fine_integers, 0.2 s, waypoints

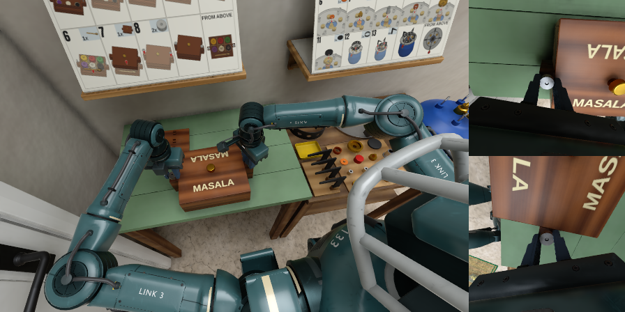R 424 155 96, 1 1 -100, 91 42 1, 24. L 429 407 97, 0 0 -100, -20 -98 0, 24. Base. Camera 77 255 686, 54 -8 -84, -20 -98 -3
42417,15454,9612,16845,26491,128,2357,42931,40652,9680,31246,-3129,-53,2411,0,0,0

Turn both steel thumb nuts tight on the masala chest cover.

42418,15451,9612,16854,26474,149,3957,42912,40654,9694,31233,-3260,-53,4016,6,0,2
